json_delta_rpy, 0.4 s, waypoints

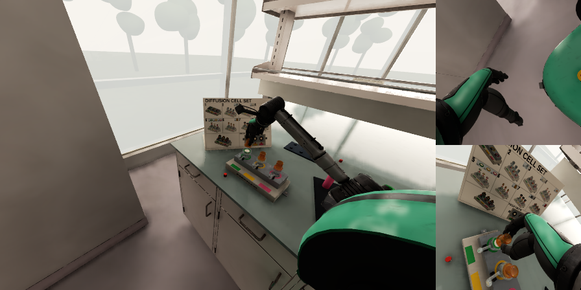R 519 -487 1005, 3 5 -100, 81 -58 0, 19, tips 15 29 124, 24 64 126, 6 62 125, -10 43 56, -22 42 51. L 131 312 419, -13 16 -98, -99 7 14, 96, tips 15 12 123, 21 -106 124, 4 -106 125, -13 -107 122, -28 -104 102. Base. Head -32 28. Camera 122 -48 1343, 70 -47 -54, -53 -85 5

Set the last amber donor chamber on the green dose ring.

{"right": {"position": {"x": 0.0, "y": -0.3, "z": -4.4}, "grip": 0.04, "thumb": {"thumb_x": 1.1, "thumb_y": 8.2, "thumb_z": -2.0}, "index": {"index_x": -1.8, "index_y": -7.1, "index_z": -2.1}, "middle": {"middle_x": -0.1, "middle_y": -2.6, "middle_z": -1.1}, "ring": {"ring_x": -0.1, "ring_y": 0.3, "ring_z": -0.2}, "little": {"little_x": 0.7, "little_y": -1.0, "little_z": 0.8}}, "left": {"position": {"x": -0.1, "y": -0.1, "z": 0.4}}, "base": {"forward": 0.6, "left": 0.8, "turn_left": 0.1}, "head": {"pan": 0.2, "tilt": 0.0}}
